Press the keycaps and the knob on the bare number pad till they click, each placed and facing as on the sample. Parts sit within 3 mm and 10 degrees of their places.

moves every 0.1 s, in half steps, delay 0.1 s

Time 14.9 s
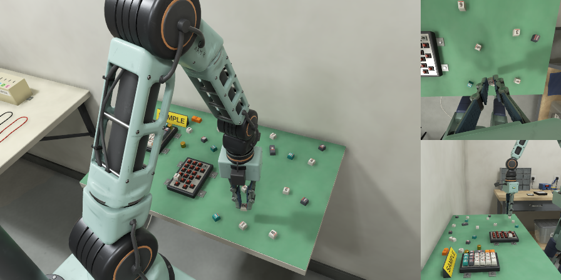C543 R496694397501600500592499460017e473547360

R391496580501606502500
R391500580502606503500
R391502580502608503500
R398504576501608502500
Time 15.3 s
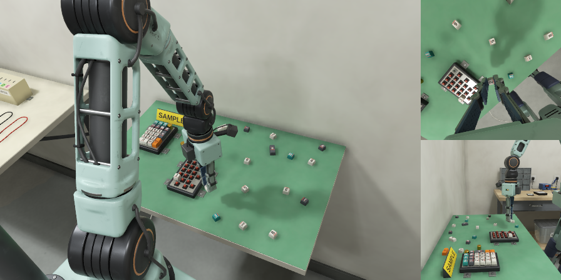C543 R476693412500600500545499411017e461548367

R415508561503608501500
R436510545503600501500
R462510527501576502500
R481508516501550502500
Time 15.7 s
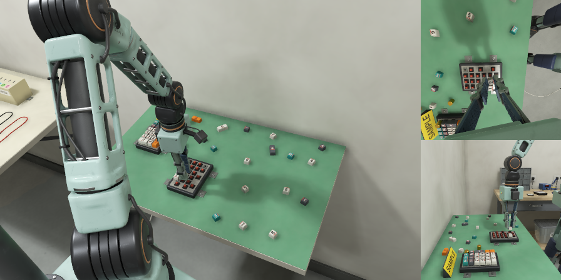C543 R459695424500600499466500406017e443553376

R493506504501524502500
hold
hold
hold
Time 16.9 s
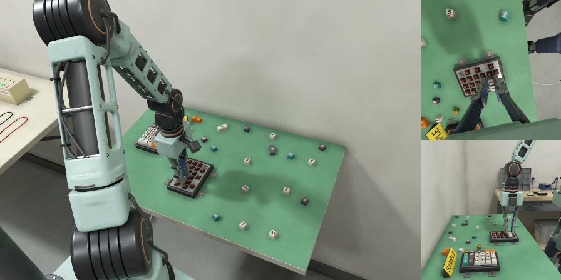C543 R458701424500600500457500410016e443556381

R498532501499500498500
R498530501
R498516501
R500502500500500500510
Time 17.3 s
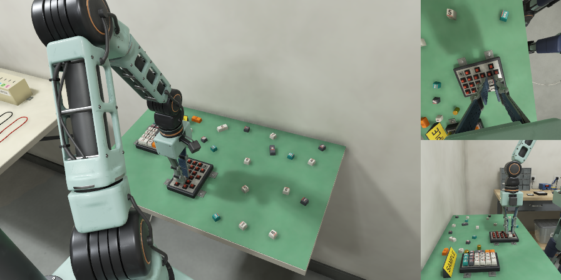C543 R458701424500600500457500410016e442556381

R500500500500500500505
R500498500
hold
hold
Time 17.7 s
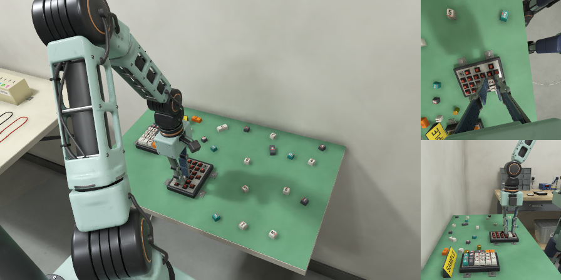C543 R458701424500600500457500410021e442556380

hold
R502488499
R506476499500502500508
R528474493500508500500
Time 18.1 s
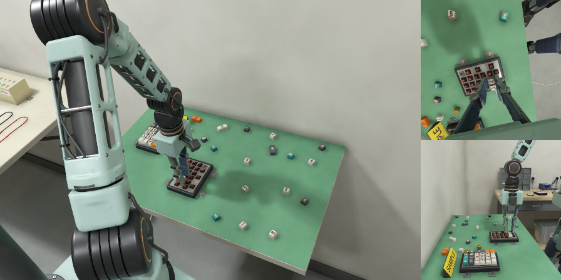C543 R459699424500600500456500410021e442556380

R556482488500514500500
R589492483500524500500
R613500480500532500500
R625508476500538500500
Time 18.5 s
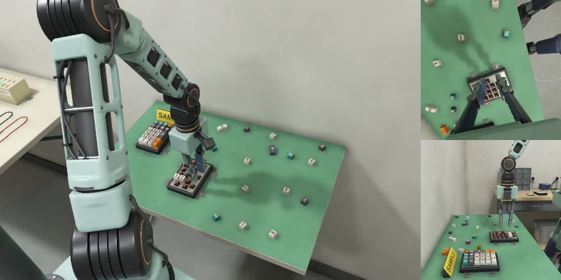C543 R473696421500600500444500417029e447553377

R628514474500540500500
R614520477499534498500
R593522481499526498500
R558518489499516498500
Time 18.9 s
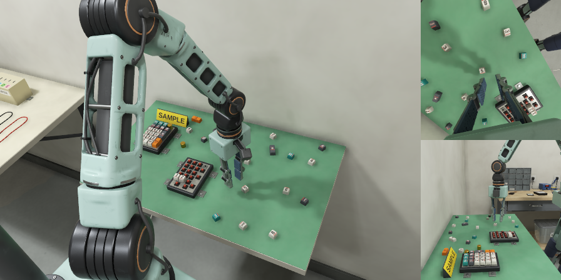C543 R500700416500600500423500436029e462558382

R529514495500508500500
R511508498
R502504499
hold
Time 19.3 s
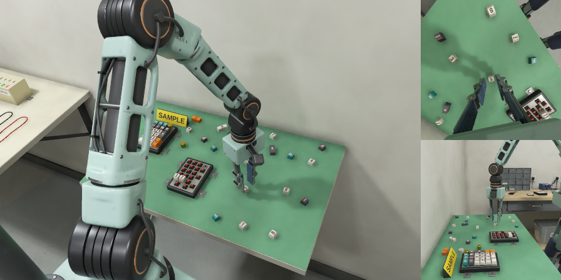C543 R504702415499600500421499439029e465560383

hold
R500512500
R500524500
R498524501
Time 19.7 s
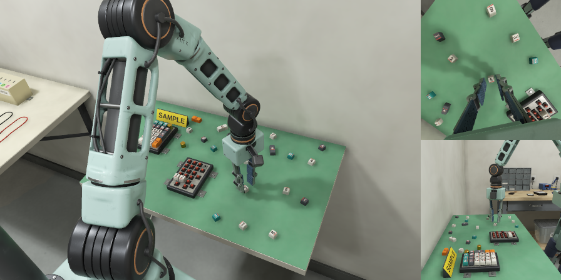C543 R504703415500600500421500439029e465560384

R498516501502500499485
R500506500
hold
hold
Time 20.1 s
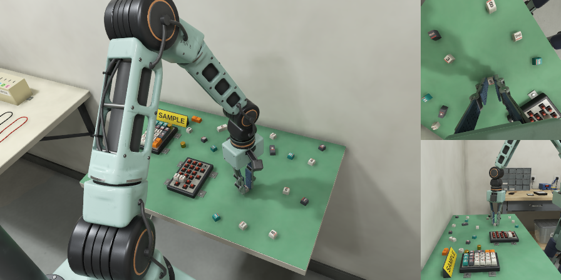C543 R504706415500600500421500439016e467562385

hold
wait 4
R497490502500492500500
R490480503500478500500
R473470509499450498500
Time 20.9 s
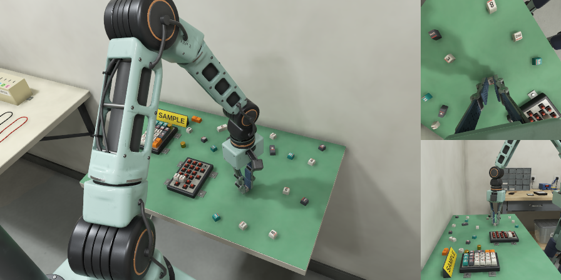C543 R504705416500600501424500435016e466561384

R452468514497422499500
R430466522497404499500
R413468530500396500500
R402472534500394500500
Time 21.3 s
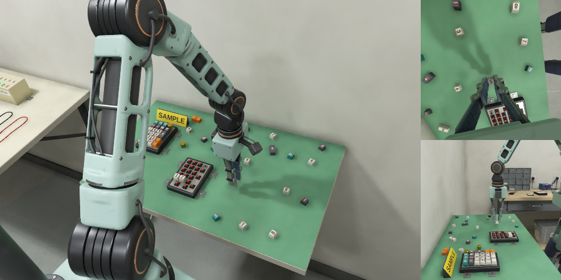C543 R494699419500600500464500407016e462556380

R399478533500394500500
R401488532498394501500
R409496530498396501500
R425504526500402500500
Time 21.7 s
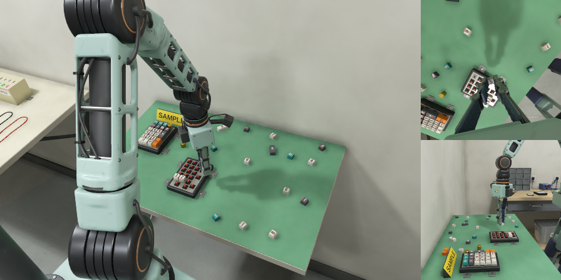C543 R471694426501600500551500414016e456553376

R444510519500412500500
R465510511501438502500
R483510507501466502500
R497506502500486500500
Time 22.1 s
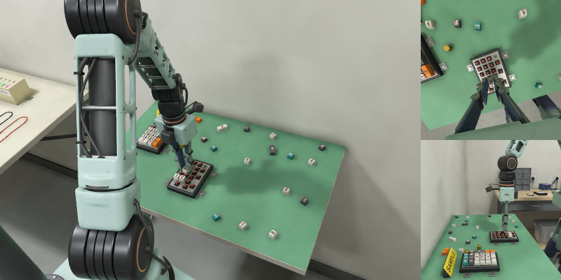C543 R460695430501600500587500451016e456554378

hold
R499500498
hold
hold
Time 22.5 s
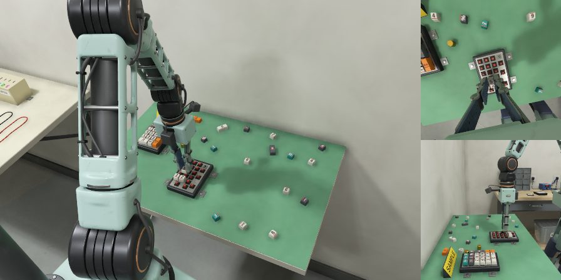C543 R460696430501600500590500457016e456555378

hold
R500510500
R502518499500502500492
R502520499
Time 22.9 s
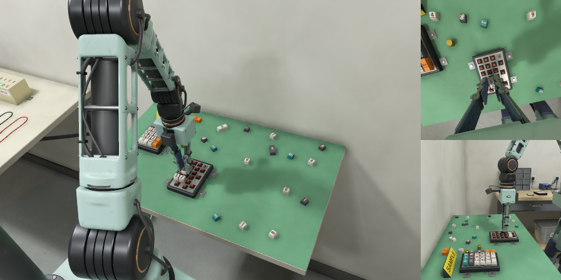C543 R460697430500600500590500457016e456555379

R500518500
R499520498
R500522500
R501524502
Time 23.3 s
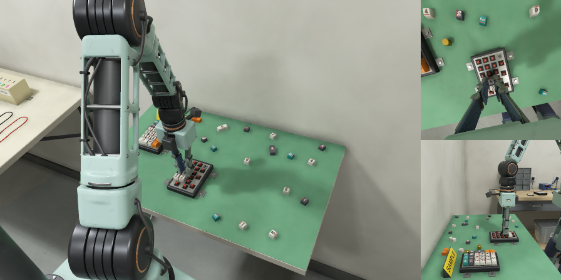C543 R460701430500600500590500456015e457557381

R501532502
R503534501
R503530501
R503516501500500500500
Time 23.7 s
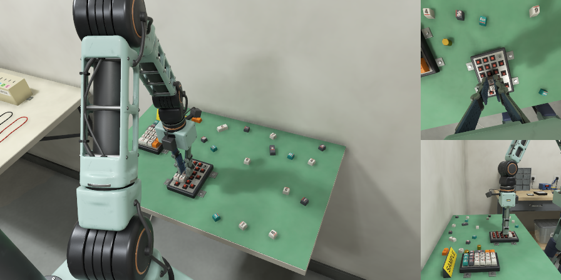C543 R460701430500600500590500456015e457557382

R500502500500500500510
R500500500500500500506
hold
hold
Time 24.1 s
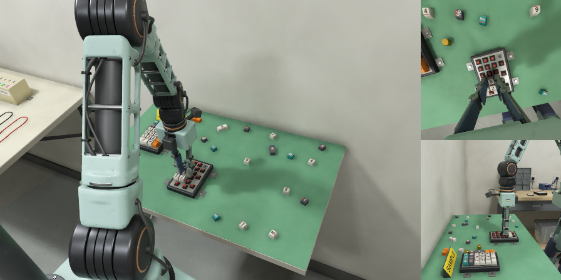C543 R460701430500600500590500456022e457557381

R501498502
hold
hold
hold
R503480501
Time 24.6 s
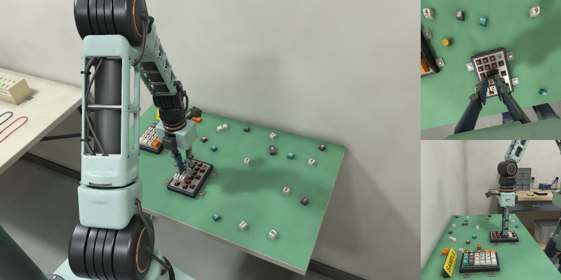C543 R460700430500600500590500456022e457557381

R510460501500500500508
R536458507502502499500
R569468515502506499500
R600480520503510498500
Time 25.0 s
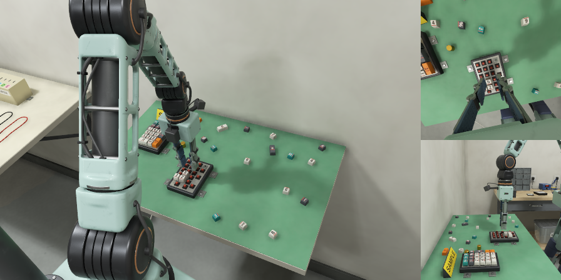C543 R465693431501600501589500455030e458554377

R619486525505512497500
R630494528507514496500
R633500529507516496500
R633506529506518494500
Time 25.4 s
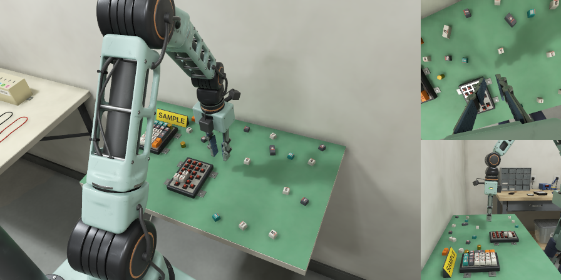C543 R491691437502600505585500447030e468556377

R630510528508518493500
R630514528508518493500
R630516528508516493500
R630518528508516493500
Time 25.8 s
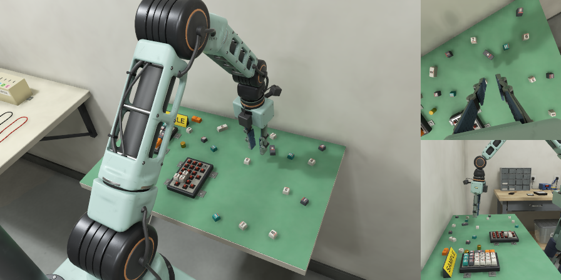C543 R519693443507599508577500436030e479563381

R628518529508518493500
R631518530507518492500
R628520529507516492500
R618520528506512494500
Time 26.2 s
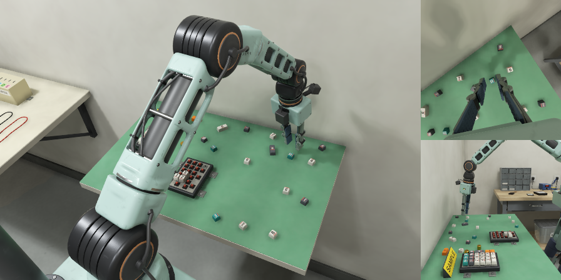C543 R547697449513599511568500427030e492575385

R602518524504508495500
R571514519504506495500
R537510511
R512504505
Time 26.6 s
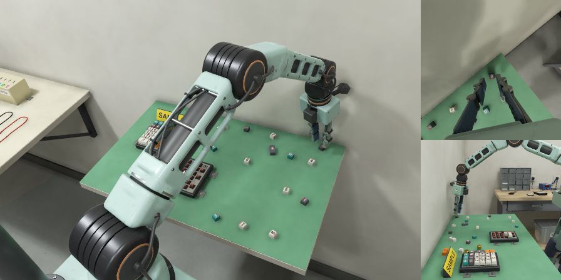C543 R566701454515598513563500423030e503591388

hold
hold
hold
R500514500500502500500
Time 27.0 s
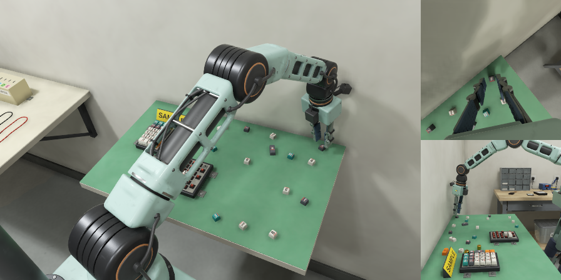C543 R567701454516598513563500423030e503591388

R501528497
R501530497
R500518500500500500484
R500508500
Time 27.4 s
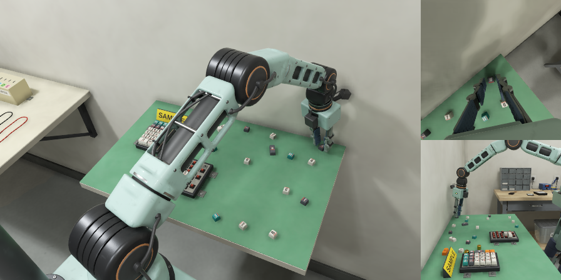C543 R567706454516598513563500422030e503594389

hold
hold
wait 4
R498498501
R496488500
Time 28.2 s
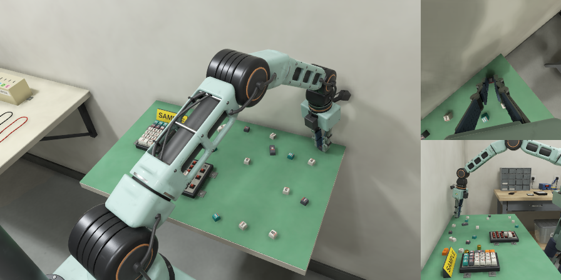C543 R567707454516598513563500422017e503594389

R489478497
R462474490500498500500
R428474484500494500500
R396472480500488500500
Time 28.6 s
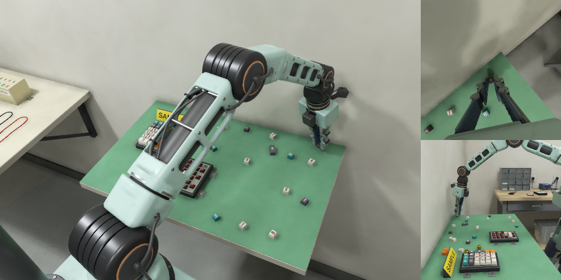C543 R563703453516598513563500422017e501589388

R376474475498484501500
R370478472498482501500
R370480472498480501500
R370482472498480501500
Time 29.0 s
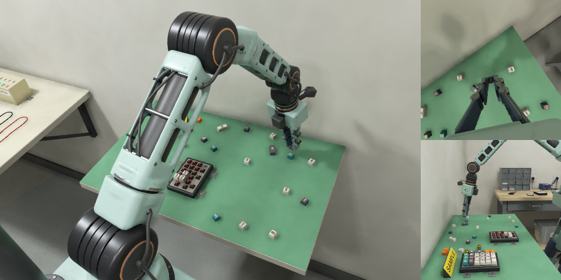C543 R535697447515598516573500431017e485567382

R369486470497480502500
R370490472497478502500
R371492473498478501500
R367496471499480503500
